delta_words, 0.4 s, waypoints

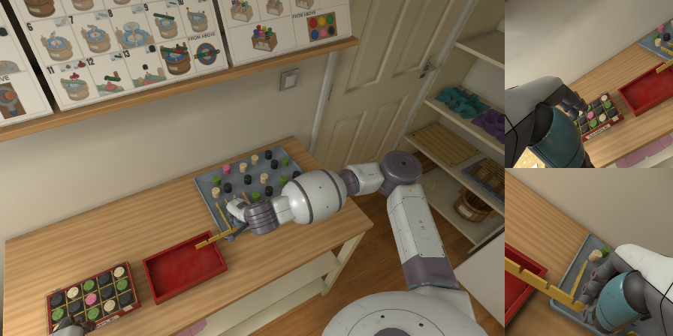R -36 928 543, 1 100 4, -48 -4 88, 0, tips 22 50 153, 33 69 154, 9 69 154. L -308 692 92, 1 100 1, 48 0 -88, 119, tips 21 14 152, 30 -130 154, 6 -130 154. Base. Camera 1024, 1 75 66, 100 -1 0

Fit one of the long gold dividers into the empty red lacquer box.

R left 123 down 4 near 117 tipaway 1t502516495i499493497m499493497 L down 1 tipaway 0 B500500500
